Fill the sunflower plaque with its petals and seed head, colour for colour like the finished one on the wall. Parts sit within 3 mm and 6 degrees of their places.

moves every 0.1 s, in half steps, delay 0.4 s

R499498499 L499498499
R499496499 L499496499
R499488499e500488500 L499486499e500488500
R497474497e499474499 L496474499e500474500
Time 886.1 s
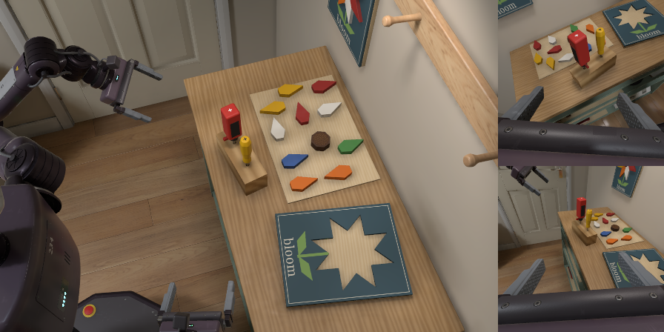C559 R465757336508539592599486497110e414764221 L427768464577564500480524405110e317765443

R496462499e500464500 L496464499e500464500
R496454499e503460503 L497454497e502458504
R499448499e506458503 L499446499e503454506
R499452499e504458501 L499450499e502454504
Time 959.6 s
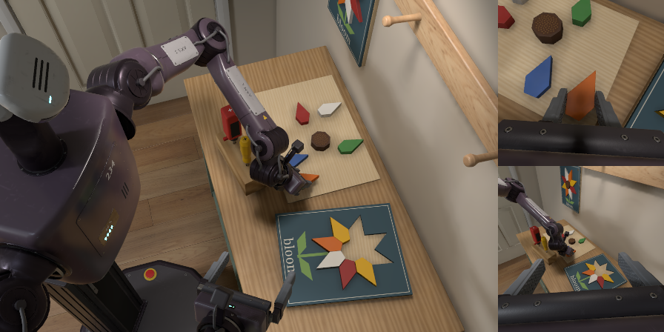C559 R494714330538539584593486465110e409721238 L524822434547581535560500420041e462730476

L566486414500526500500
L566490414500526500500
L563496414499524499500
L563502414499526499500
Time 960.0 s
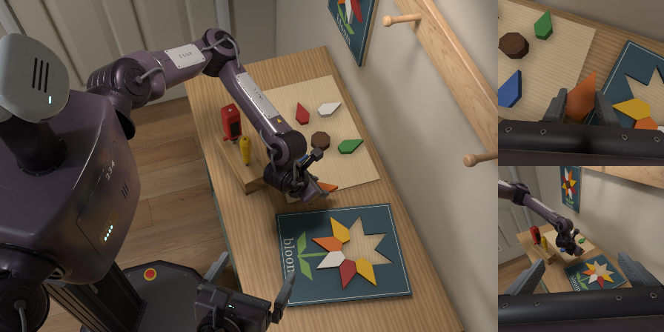C559 R494714330538539584593486465110e409721238 L536813419552581528548500412041e470733469

L565510415499526499500
L565516418499524499500
L554526430499520499500
L539534446499516499500
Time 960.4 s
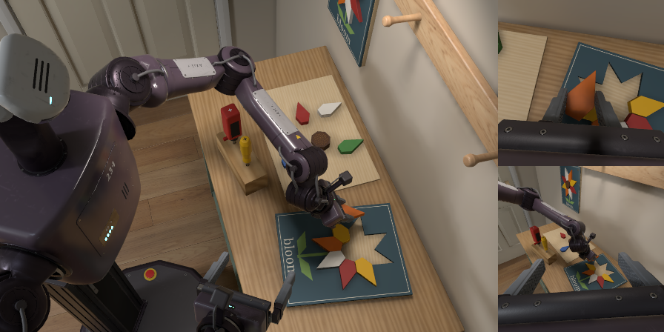C559 R494714330538539584593486465110e409721238 L551811400556581518531501405041e479736457

L521536471499510499500
L507532493
L497522503500502500500
hold
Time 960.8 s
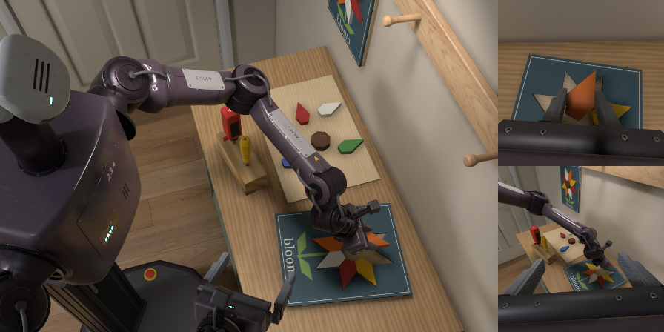C559 R494714330538539584593486465110e409721238 L565816382558581508513501401041e486736443

hold
hold
hold
hold
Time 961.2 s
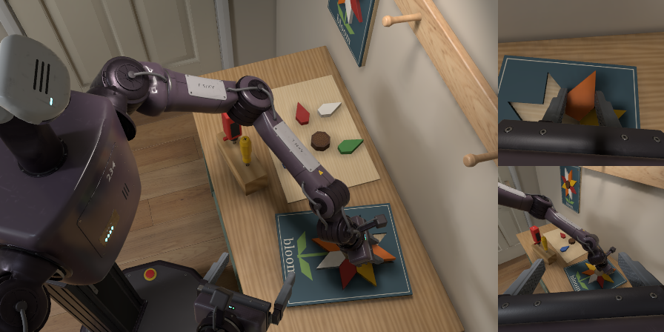C559 R494714330538539584593486465110e408721238 L569822378559581505508500400041e487738437

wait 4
L497498503
hold
hold
hold
L500500500
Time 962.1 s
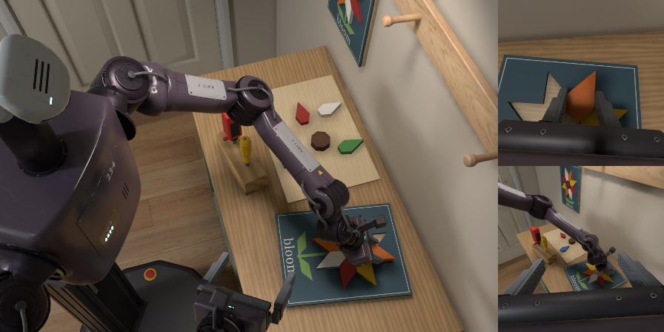C559 R494714330538539584593486465110e408721238 L568823378559581505508500400041e487738438

L500506500500498500500
L500508500
L500508500
L499506501
L493506502
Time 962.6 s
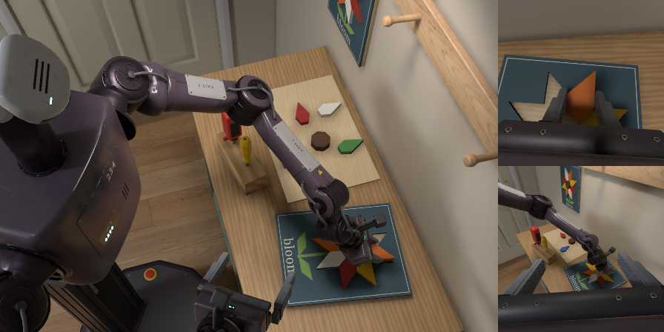C559 R494714330538539584593486465110e408721238 L568823378559581505508500400041e487738438

L492508503
L494508503
L500506500
L503506497
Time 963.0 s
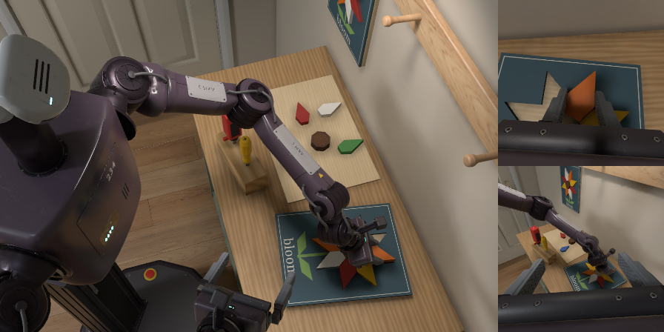C559 R494714330538539584593486465110e409721238 L569825378558581506509501400041e487739436

L504506498
L501506501
L499504501
hold
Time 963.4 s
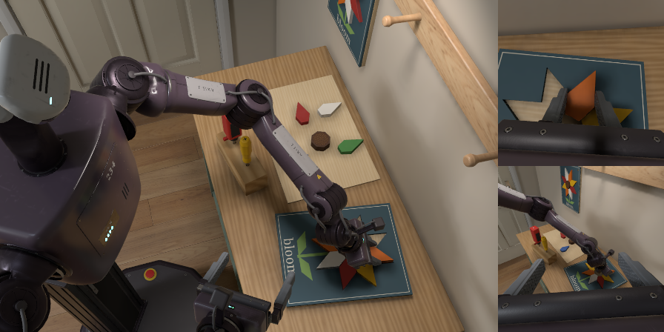C559 R494714330538539584593486465110e408721238 L568827378558581506509500400041e487739436

hold
L499500501
hold
hold
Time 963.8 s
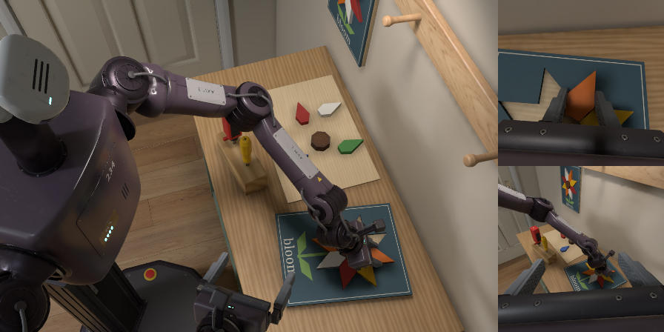C559 R494714330538539584593486465110e409721238 L569828378559581506509500400041e487740435

hold
L499498501
hold
hold
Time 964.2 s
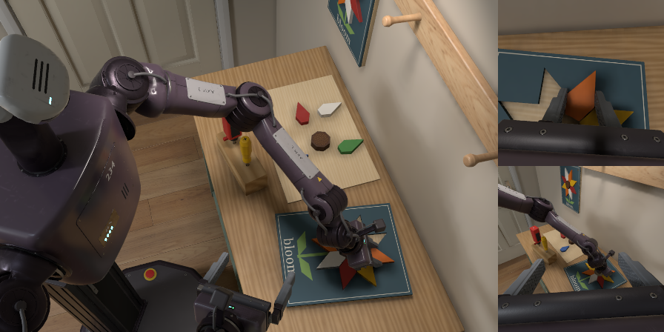C559 R494714330538539584593486465110e409721238 L569828378559581506509500400041e487740435

hold
hold
L499498501500500500510
L499498501500500500508
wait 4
L497490500
L497472503
L495456517499496499507
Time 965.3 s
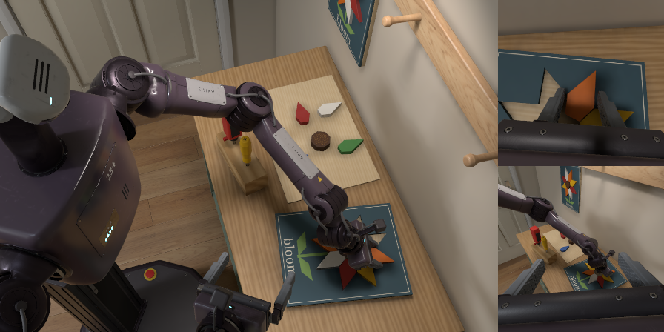C559 R494714330538539584593486465110e409721238 L569828378558581506509501400049e487740435

L490448546498492496500
L484452573500488494500
L482462593501484493500
L481472603502482491500
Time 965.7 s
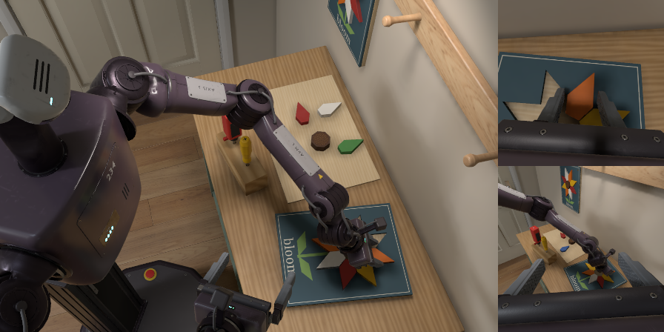C559 R494714330538539584593486465110e408721238 L569824378559581506509500400049e487739436

L480478607502480491500
L482482608501480493500
L482486608503480494500
L479490608504480493500
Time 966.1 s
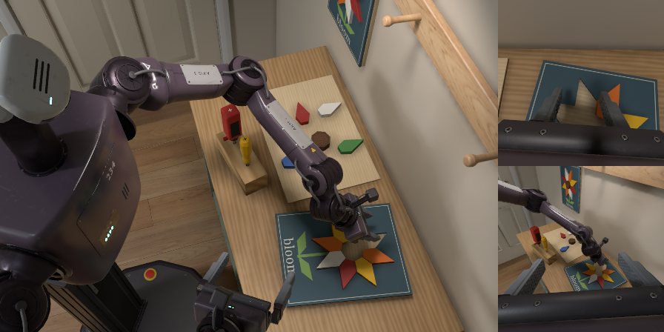C559 R494714330538539584593486465110e408721238 L566815395562578512519500402056e484735450

L479490608504482493500
L479492608504482493500
L480494607502480491500
L480498607504480493500
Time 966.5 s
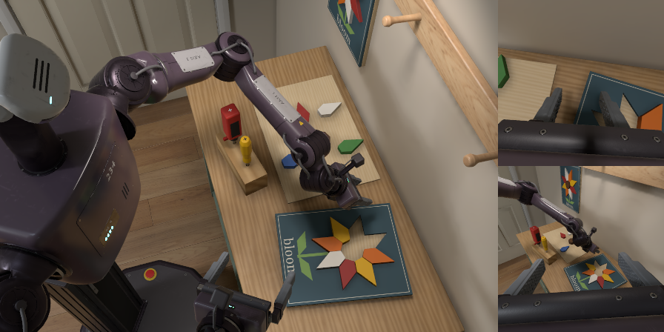C559 R494714330538539584593486465110e409721238 L562811419563574523534500406056e477730464

L479498608505480491500
L479500608505480491500
L479500608505480494500
L477504607505480494500
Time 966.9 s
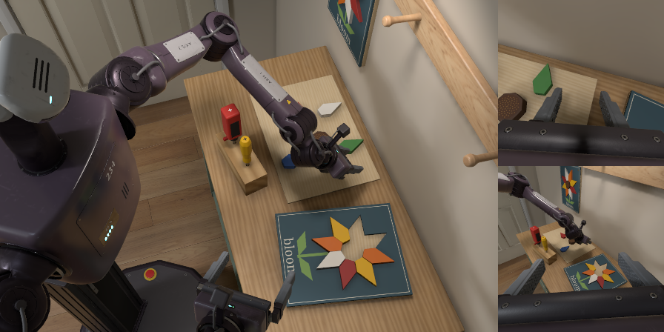C559 R494714330538539584593486465110e409721238 L558810443563570534547499412056e469724474

L479506606505482491500
L479508606507482493500
L480512604505480494500
L480518596505482494500
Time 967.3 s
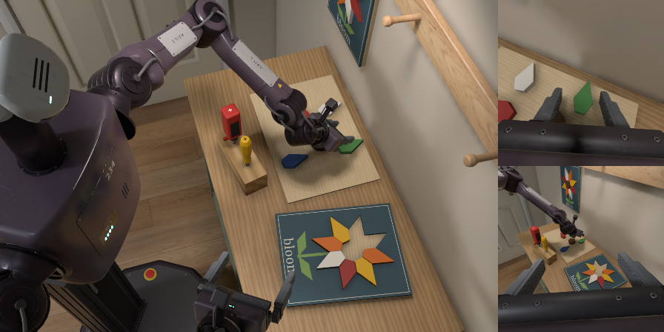C559 R494714330538539584593486465110e409721238 L553810467561565546560500420056e462719480

L483524583505486494500
L487528559503490497500
L491530527503494500500
L496526507
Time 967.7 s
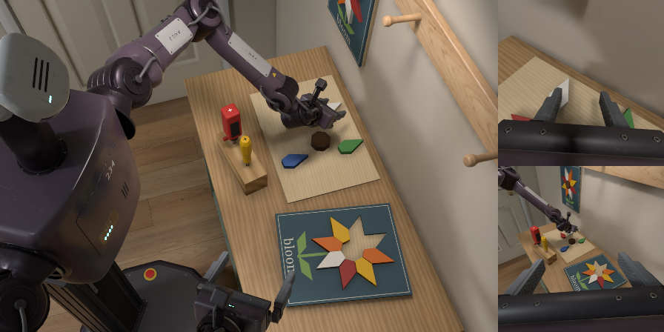C559 R494714330538539584593486465110e409721238 L549813491556560557571500430056e459717483

L497512500
hold
hold
hold
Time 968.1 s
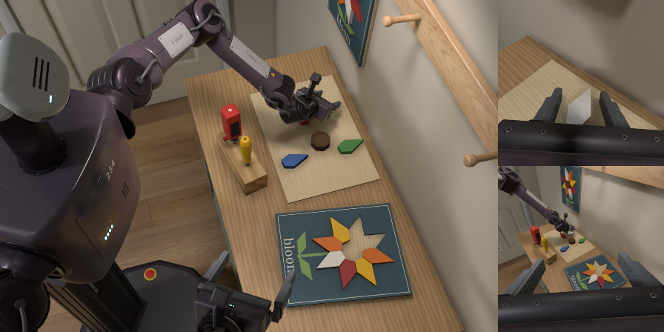C559 R494714330538539584593486465110e409721238 L547820501553557562576500435056e459720482

hold
hold
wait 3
L498496496
hold
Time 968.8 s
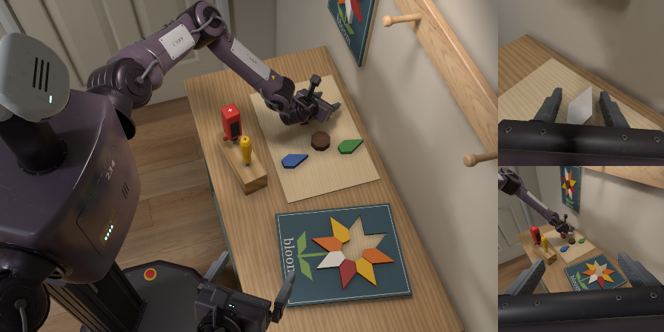C559 R494714330538539584593486465110e409721238 L547821501553557562576500435056e460721481

hold
L497498497
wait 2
L497510500
L499522501499498499500e515516487
L499528499
L500524497500500500460
